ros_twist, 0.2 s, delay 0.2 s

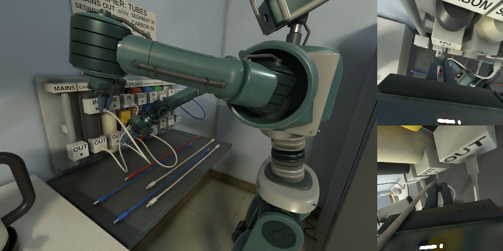R 583 168 117, 44 59 -68, -2 -75 -66, 12. L 582 251 280, 42 -1 -91, 1 -100 1, 12. Base. Camera -8 631 427, 49 -82 -30, -85 -52 4

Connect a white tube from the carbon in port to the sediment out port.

right_twist: {linear: {x: 0.019, y: -0.003, z: 0.001}, angular: {x: 0.00, y: 0.00, z: 0.00}}
right_gripper: {position: 0.000}
left_twist: {linear: {x: 0.023, y: -0.001, z: 0.000}, angular: {x: 0.00, y: 0.00, z: 0.00}}
left_gripper: {position: 0.000}
cmd_vel: {linear: {x: 0.000, y: 0.000}, angular: {z: 0.00}}
